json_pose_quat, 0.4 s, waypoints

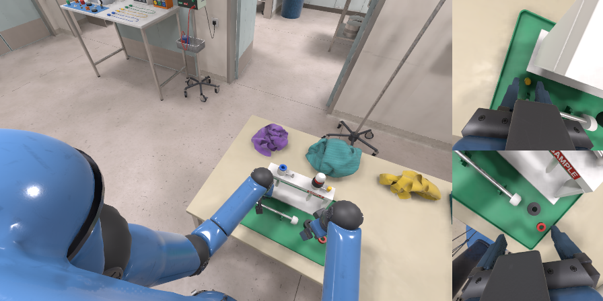R 481 -111 117, 19 5 -98, 76 -64 11, 94. L 560 125 34, 27 4 -96, 17 -99 0, 36. Base. Camera 98 36 867, 56 30 -77, 47 -88 0
{"right": {"position": [0.481, -0.111, 0.117], "rotation": [0.017, 0.901, 0.423, 0.096], "gripper": 0.094}, "left": {"position": [0.560, 0.125, 0.034], "rotation": [0.010, -0.987, -0.085, -0.138], "gripper": 0.036}, "base": [0.000, 0.000, 0.000]}

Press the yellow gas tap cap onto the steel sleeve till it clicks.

{"right": {"position": [0.482, -0.111, 0.117]}, "left": {"position": [0.565, 0.125, 0.022]}}
